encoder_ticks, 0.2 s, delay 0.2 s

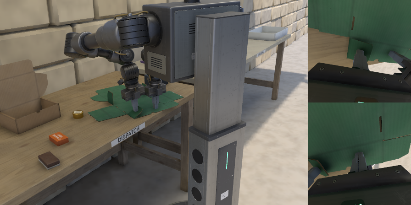R joints 82 1 -120 106 -62 -16 15, 373 -48 15, 0 0 -100, -3 -100 0, 0. L joints 78 16 -112 118 -65 -27 6, 370 82 36, 6 -14 -99, -4 -99 14, 0. Torso joints 793. Base. Camera -861 831 645, 76 -53 -37, -58 -81 -3
2978,2064,677,3259,1337,1864,2220,0,2932,2224,773,3393,1310,1743,2120,0,793,0,0,2048

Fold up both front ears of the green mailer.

2970,2064,672,3247,1344,1863,2206,5,2895,2242,773,3362,1355,1717,2057,0,793,0,0,2048
